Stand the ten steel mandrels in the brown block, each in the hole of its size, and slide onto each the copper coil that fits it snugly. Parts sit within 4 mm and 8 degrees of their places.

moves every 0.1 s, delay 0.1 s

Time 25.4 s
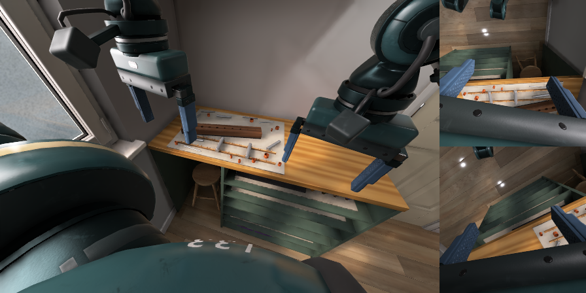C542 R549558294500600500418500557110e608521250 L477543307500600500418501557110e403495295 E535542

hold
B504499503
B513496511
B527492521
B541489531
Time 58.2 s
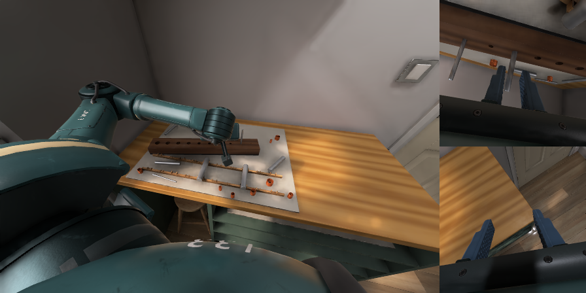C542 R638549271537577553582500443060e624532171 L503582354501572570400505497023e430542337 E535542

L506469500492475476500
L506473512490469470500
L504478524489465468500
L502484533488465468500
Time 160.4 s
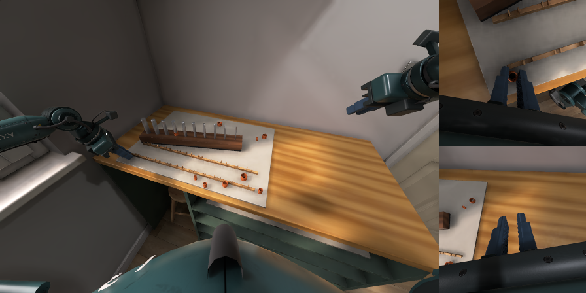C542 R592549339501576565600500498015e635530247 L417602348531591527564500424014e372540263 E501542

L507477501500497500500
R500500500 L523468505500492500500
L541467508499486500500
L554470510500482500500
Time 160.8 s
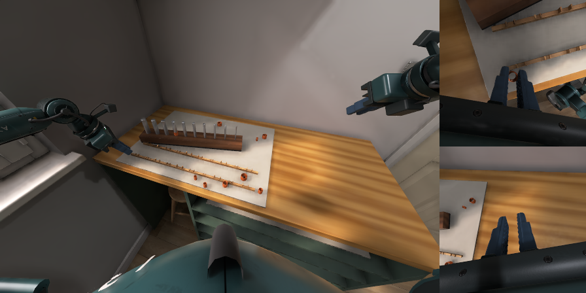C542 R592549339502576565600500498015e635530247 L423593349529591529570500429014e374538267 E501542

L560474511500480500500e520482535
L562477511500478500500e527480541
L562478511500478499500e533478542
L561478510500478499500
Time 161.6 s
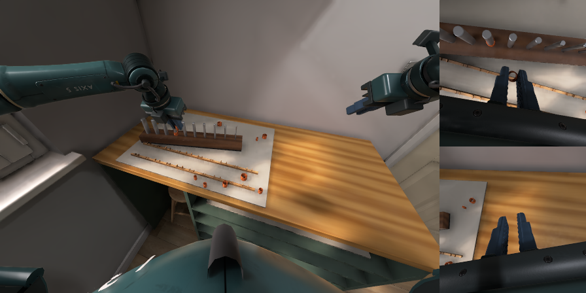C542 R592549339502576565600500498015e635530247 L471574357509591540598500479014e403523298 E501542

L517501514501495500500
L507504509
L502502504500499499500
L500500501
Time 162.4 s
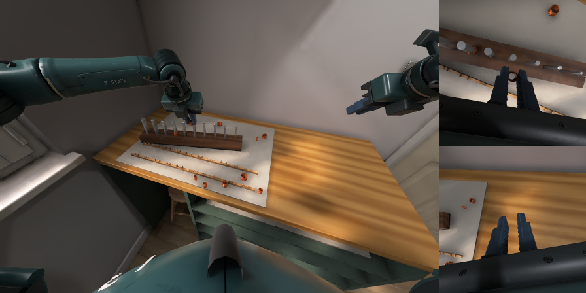C542 R592549339501576565600500498015e635530247 L477574362506591541599500486014e409523301 E501542

L500501515
L500501515
L500501511
L500502507
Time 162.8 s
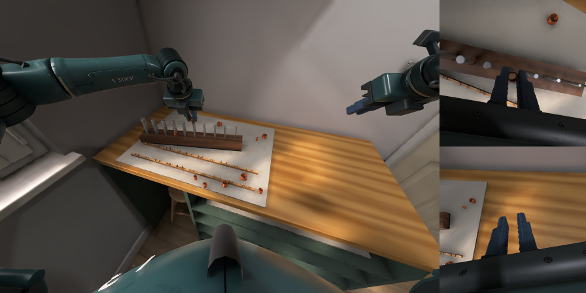C542 R592549339502576565600500498015e635530247 L478575369506591540599500486014e412524303 E501542

L500504503
L500505501
L500506500
L500506500
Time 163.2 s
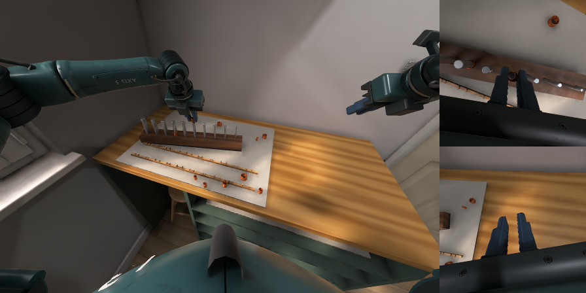C542 R592549339501576565600500498015e635530247 L478576370506591541599500486014e413525304 E501542

L500508500
L500509500
hold
L499504500
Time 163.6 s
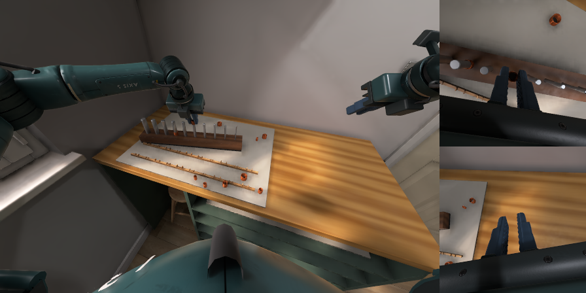C542 R592549339501576565600500498015e635530247 L478579370506591541599500486014e412526304 E501542

hold
hold
L500506500
L500512500
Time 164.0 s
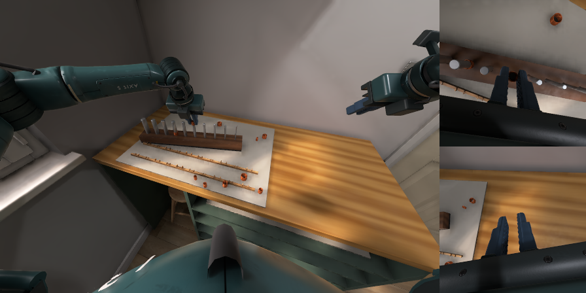C542 R592549339501576565600500498015e635530247 L478580370506591541599500486014e412526304 E501542

L500520500
L500524500e500506501
L499527500
L499526500
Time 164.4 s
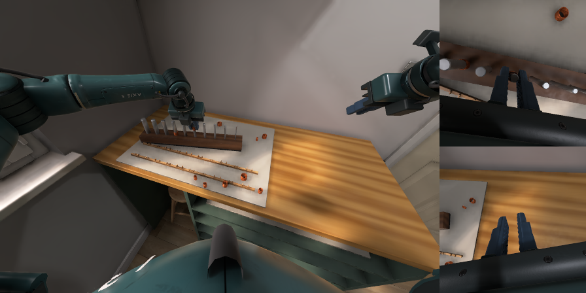C542 R592549339501576565600500498015e635530247 L478588370506591541599500486014e412529305 E501542

L499523500
L499518500
L499512500
hold
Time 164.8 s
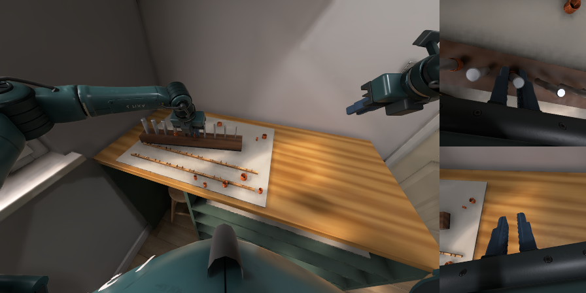C542 R592549339501576565600500498015e635530247 L478594370506591541599500486014e412532305 E501542

L499505500
L499503500
L499502500
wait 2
L499502500499499501520
hold
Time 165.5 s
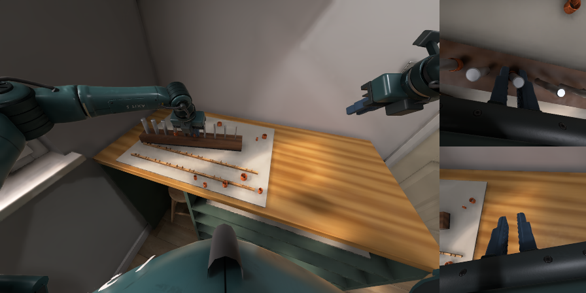C542 R592549339501576565600500498015e635530247 L478594370506591541599500486014e412532305 E501542

L500501500500500500500
hold
hold
hold
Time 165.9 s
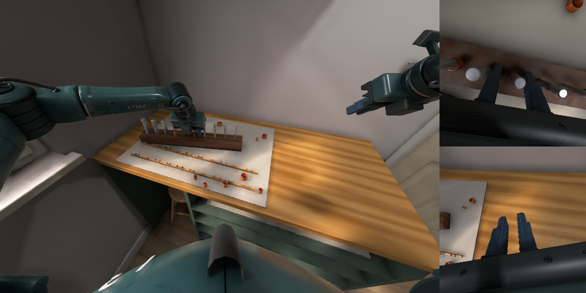C542 R592549339501576565600500498015e635530247 L478594370506591541599500486034e413532305 E501542

L500495498
L500486495
L502472492500501500500
L507459491501502500500
L515453497502504500500
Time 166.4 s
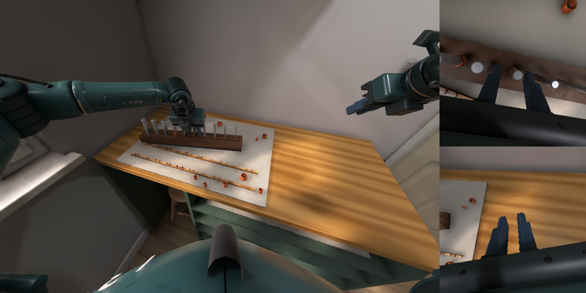C542 R592549339501576565600500498015e635530247 L478588368506591541599500486034e412529304 E501542

L526454507504506499500
L536464517505508499500
L543474525506509499500
L546492529506510498500
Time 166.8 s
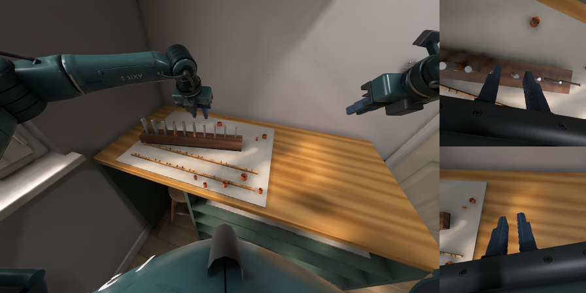C542 R592549339502576565600500498015e635530247 L490569371511589545597500476034e422522307 E501542

L545512530506510498500
L541529527506509498500
L537540525505508498500
L531542522504507498500
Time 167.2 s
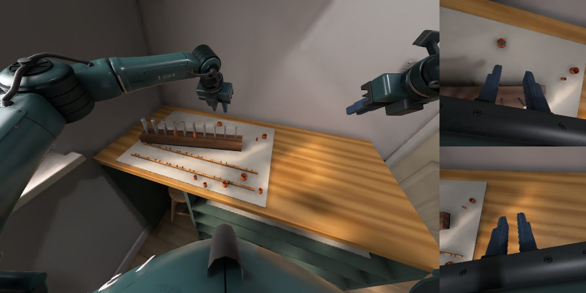C542 R592549339502576565600500498015e635530247 L506573381519585549593500465034e434527310 E501542

L524540520504505499500
L516531516503503499500
L509524512502502500500
L504515507
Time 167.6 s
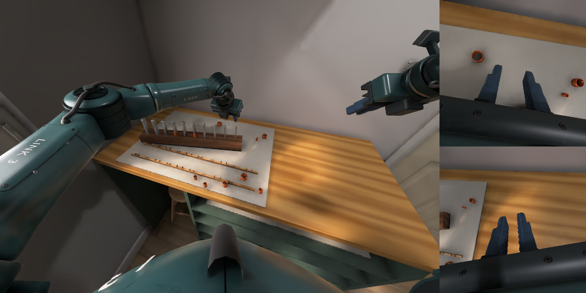C542 R592549339502576565600500498015e635530247 L517589390524582551590500457034e447539312 E501542

L502507503
hold
hold
hold
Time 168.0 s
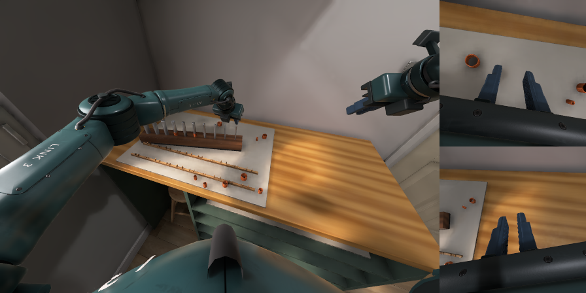C542 R592549339502576565600500498015e635530247 L518592391525582552590501457034e449540312 E501542

L490500502501498499504
L479500505501496499500
L468500508502495499500e476496500
L466500509503494499500e475494499
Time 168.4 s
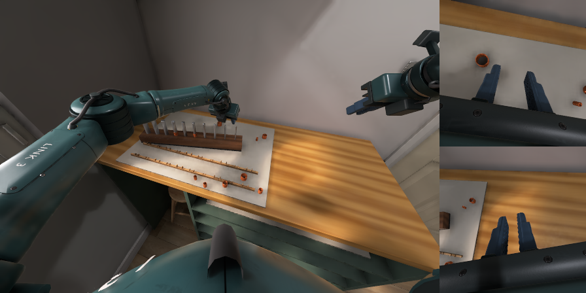C542 R592549339501576565600500498015e635530247 L513592393523581554592500460038e445540312 E501542

L470500508503494499500
L479501505502496499500
L489501503
L496500501
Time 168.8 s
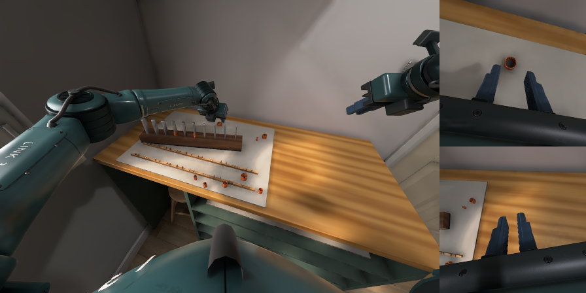C542 R592549339501576565600500498015e635530247 L501592396521579558594500466038e436538312 E501542

hold
hold
L502505504
L504511508
L505516510
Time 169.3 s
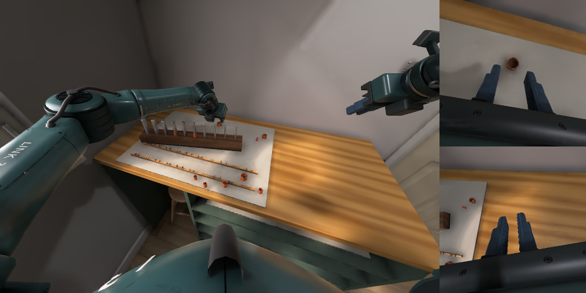C542 R592549339502576565600500498015e635530247 L501592396521579558594500466038e436539312 E501542

L505516511
L504515511
L503513510
L502510506
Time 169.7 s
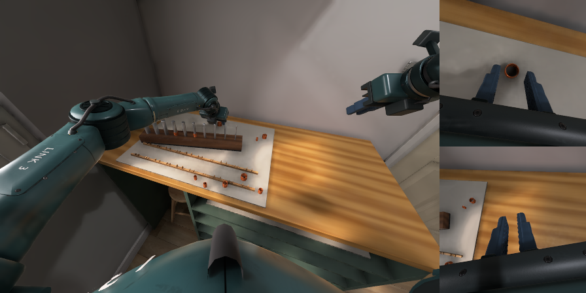C542 R592549339502576565600500498015e635530247 L504599401521579558594500466038e445545312 E501542

L501507503
hold
L500501501
hold
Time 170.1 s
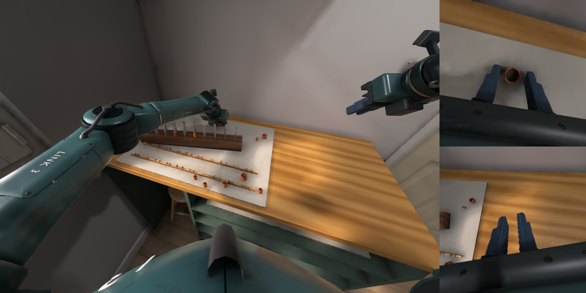C542 R592549339502576565600500498015e635530247 L504602402521579558594500466038e446546312 E501542

hold
L500500500500500500462
hold
hold
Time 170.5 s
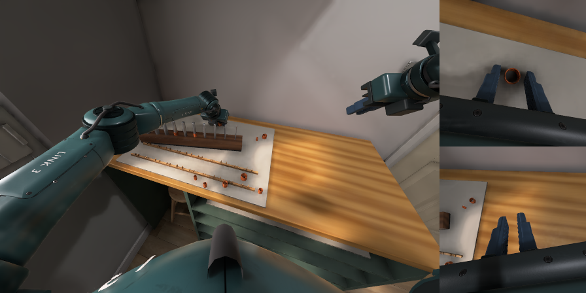C542 R592549339501576565600500498015e635530247 L504602403521579558594500466028e446546312 E501542

hold
hold
hold
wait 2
L498488500
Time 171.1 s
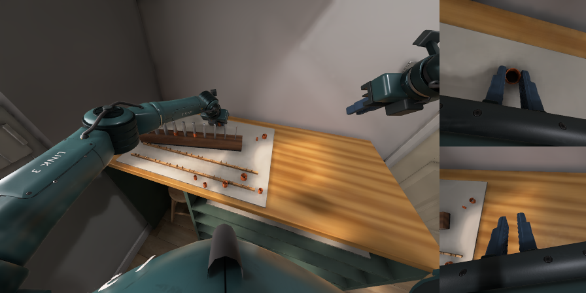C542 R592549339501576565600500498015e635530247 L504602403521579558594500466021e446546312 E501542

L494475499
L480463498
L465458496
L451458494499499500500
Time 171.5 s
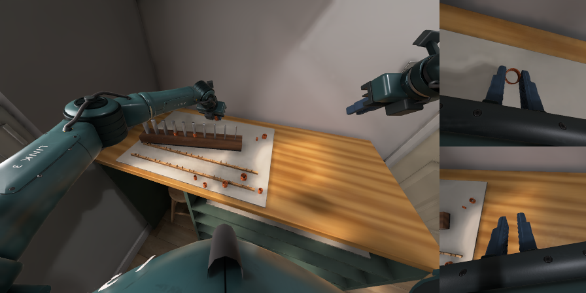C542 R592549339501576565600500498015e635530247 L496589402521579558594500466021e437539312 E501542

L444463490
L439472484500499500500
L437480479
L438488473
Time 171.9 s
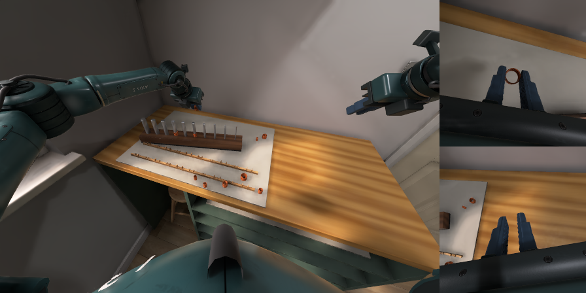C542 R592549339501576565600500498015e635530247 L472576396520578559595500468021e413532305 E501542

L438492468e443495466
L441495465499499500500e447496461
L443496463
L445496462
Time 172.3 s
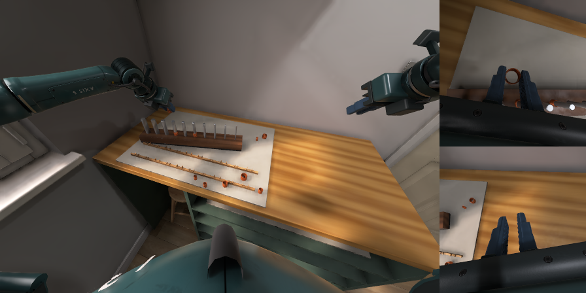C542 R592549339501576565600500498015e635530247 L450573384519579559595500469021e395531294 E501542

L448497463
L455499469
L464501477
L476504489
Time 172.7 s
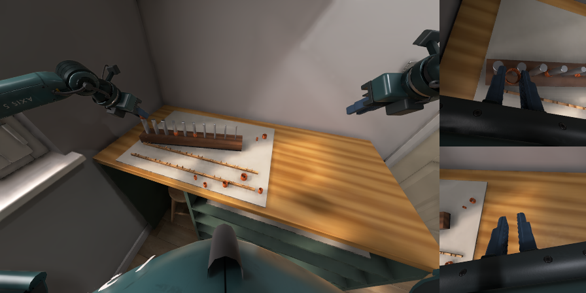C542 R592549339501576565600500498015e635530247 L430572370519579559595500469021e379533276 E501542

L486506498500499500500
L494504502
hold
hold
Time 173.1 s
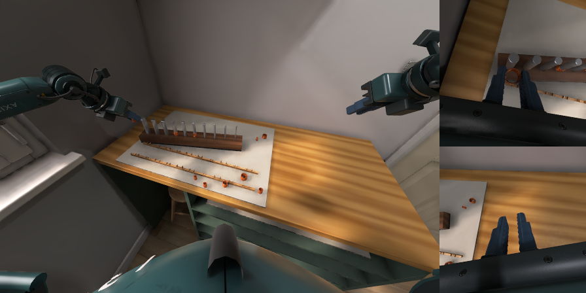C542 R592549339501576565600500498015e635530247 L425574369519579559595500469021e376535271 E501542

hold
L503501508
L505501515
L506501518
L505501516
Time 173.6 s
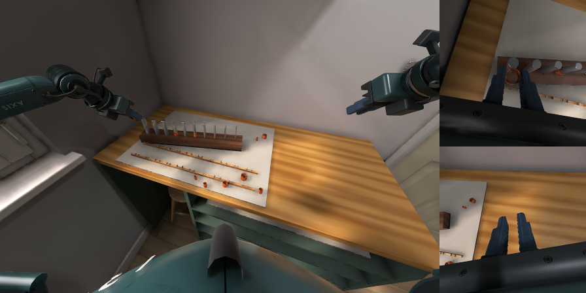C542 R592549339502576565600500498015e635530247 L426574372519579559595500469021e379534275 E501542

L503502512
L502503507e504495505
L501503503e502498503
L500503502e501501502
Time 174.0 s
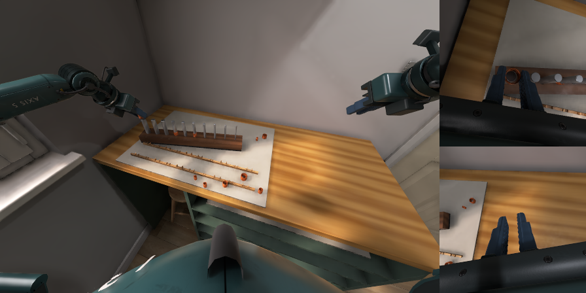C542 R592549339502576565600500498015e635530247 L427575377519579559595500469021e381533278 E501542

L500506500e500501500
L500507500e500501500
L500507500
L499509500
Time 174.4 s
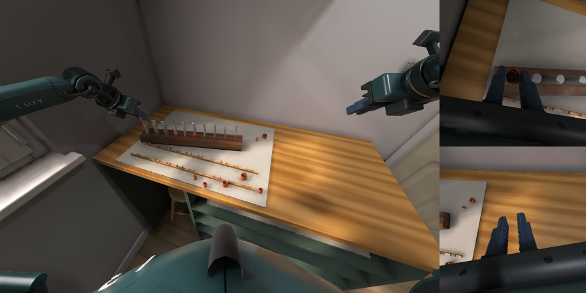C542 R592549339501576565600500498015e635530247 L428577377519579559595500469021e381534278 E501542

hold
L500505500
hold
hold
L500509500
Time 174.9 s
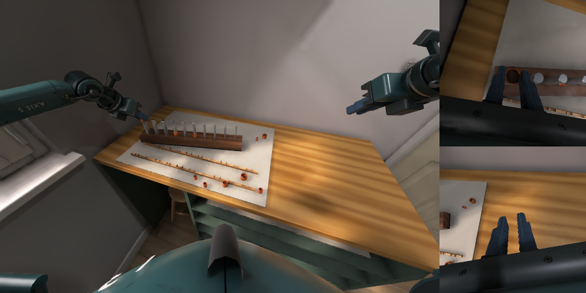C542 R592549339501576565600500498015e635530247 L427578377519578559595500469021e381534278 E501542

L500515500
L500522500
L500527500
L499530499
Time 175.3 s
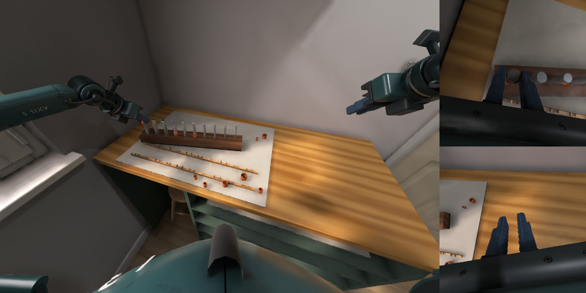C542 R592549339501576565600500498015e635530247 L427583377519578559595500469021e381537278 E501542

L499530499
L499526500
L500521500
L500515500
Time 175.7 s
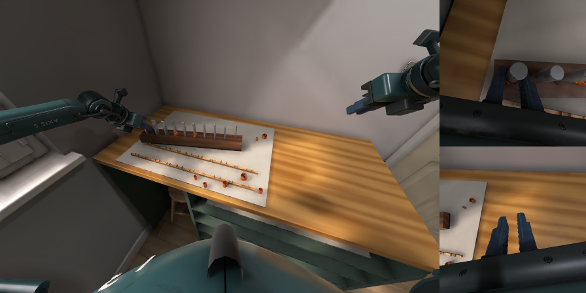C542 R592549339501576565600500498015e635530247 L427592377519578559595500469021e381540279 E501542

hold
L499506499
L500503499
L500502499
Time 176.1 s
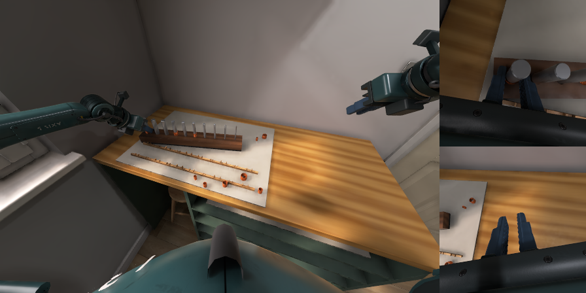C542 R592549339501576565600500498015e635530247 L427593377519578560595500469021e381540279 E501542

hold
hold
L500502500499500500512
hold
hold
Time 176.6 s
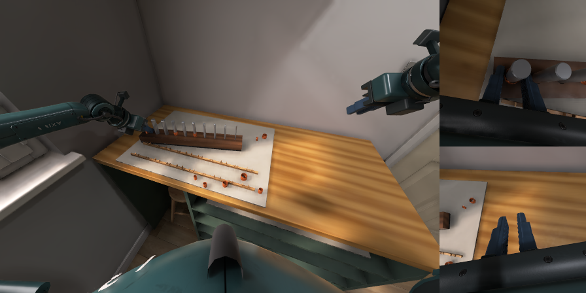C542 R592549339501576565600500498015e635530247 L428593377519579559595500469033e381540279 E501542

hold
L499496496
L498487488500501500500
L502476476500504500500
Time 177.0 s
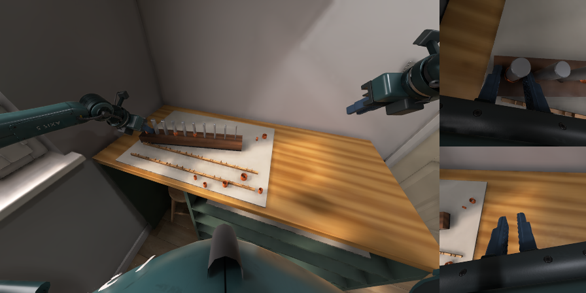C542 R592549339501576565600500498015e635530247 L427591375519579558595500469033e380539277 E501542

L510471463500509500500
L523474454500516500500
L537486450500522500500e489496477
L549497449500527500500e494497486
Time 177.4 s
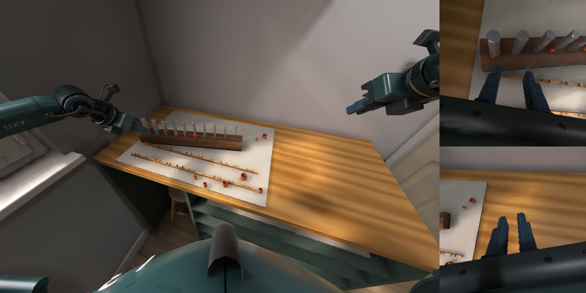C542 R592549339501576565600500498015e635530247 L436582357531579554587500450033e374537266 E501542

L554503450500528500500
L555506450499529500500
L555506450499530500500
L556507450499530500500
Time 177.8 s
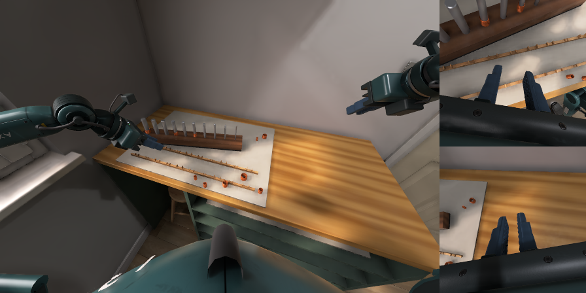C542 R592549339501576565600500498015e635530247 L457584336549579537560500420033e374538266 E501542

L555508450500529499500
L552509454500527499500
L545511462500523499500e513499524
L536513474500516500500
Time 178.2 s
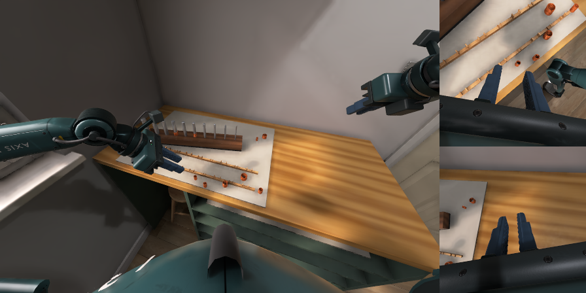C542 R592549339502576565600500498015e635530247 L478588318559579516526500404033e378538274 E501542

L525514486500509500500
L514511494499504500500
L506505498
hold
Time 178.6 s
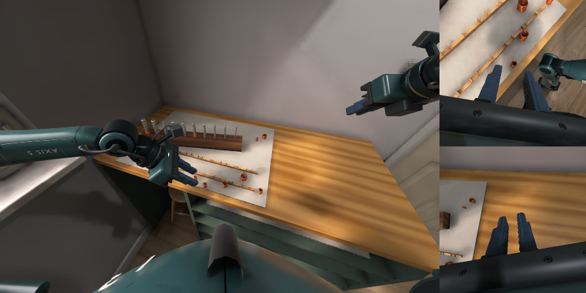C542 R592550339502576565600500498015e635530247 L485592313560579511518500402033e382539280 E501542

hold
L504505501500500500494
L508511500
L511515500
L511516501
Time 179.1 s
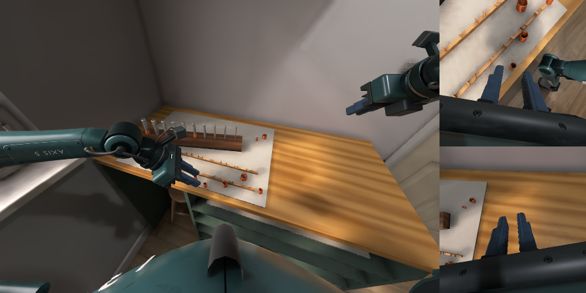C542 R592550339502576565600500498015e635530247 L487595313560579511518500402027e384541283 E501542

L511515502
L510513501
L507510501
L503506501
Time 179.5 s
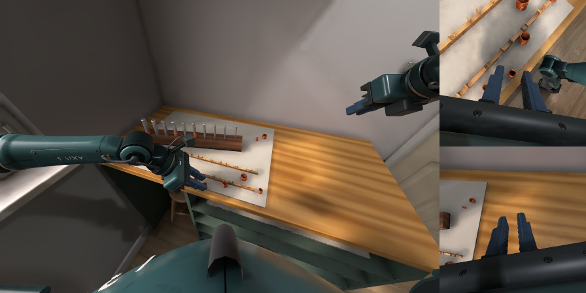C542 R592550339502576565600500498015e635530247 L491600314560579510518500402027e387543286 E501542

L501503500
hold
hold
hold
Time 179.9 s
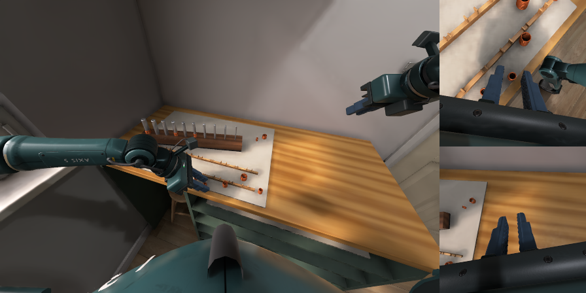C542 R592550339501576565600500498015e635530247 L492602314560579511518500402027e388544287 E501542

L500500500501500500473
hold
L499500500500500500500
hold
hold
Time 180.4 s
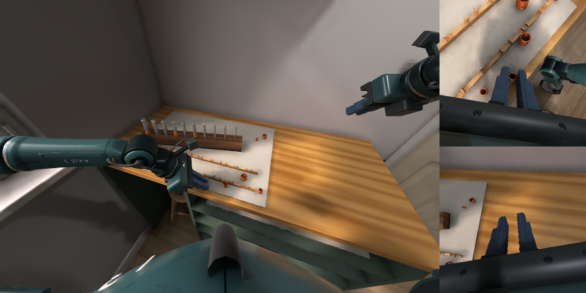C542 R592550339501576565600500498015e635530247 L492602314561579511518500402011e387544287 E501542

hold
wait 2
L501488502500498500500
L502475507500495500500
L504465521500482500500e506481506
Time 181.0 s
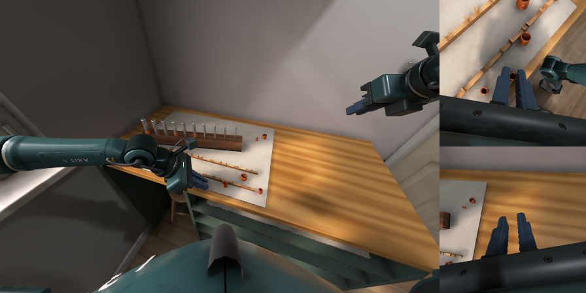C542 R592550339502576565600500498015e635530247 L492600314560579512519500402010e387543287 E501542

L506463536500469500500e513478513
L507465548500460500500e524481521
L507468554500454499500e532481526
L506471555500452499500
